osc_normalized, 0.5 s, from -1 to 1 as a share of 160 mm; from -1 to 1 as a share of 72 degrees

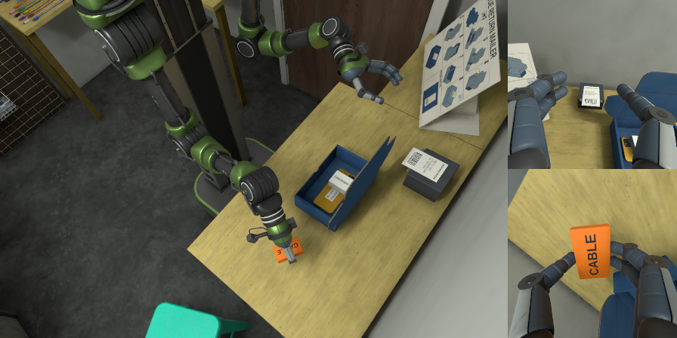R 572 -300 945, 20 -1 -98, -83 52 -18, 42, tips 0 -30 145, 12 30 146, -12 30 146. L 551 195 1118, 97 0 -24, 0 -100 0, 70, tips 0 44 146, 12 -43 147, -12 -43 147. Base. Camera 798 -505 1913, -42 30 -86, 75 64 -14

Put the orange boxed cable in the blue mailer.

[-0.307, 0.821, -0.017, -0.036, 0.060, 0.212, 0.56, 0.000, 0.000, 0.000, 0.000, 0.000, 0.000, 0.000, 0.000, 0.000, 0.000, 0.000, 0.000, 0.000, 0.000, 0.000, -0.12, 0.000, 0.000, 0.000, 0.000, 0.000, 0.000, 0.000, 0.000, 0.000, 0.000, 0.000, 0.000]
